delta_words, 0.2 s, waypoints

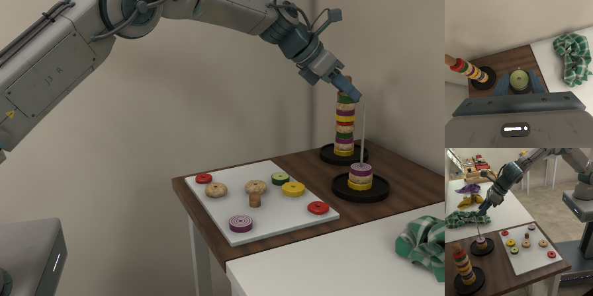R 259 252 933, 70 71 9, 14 -1 -99, 42. Camera 494, -2 36 93, 100 6 0

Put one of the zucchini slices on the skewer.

R right 24 away 3 tipaway 0 close 2
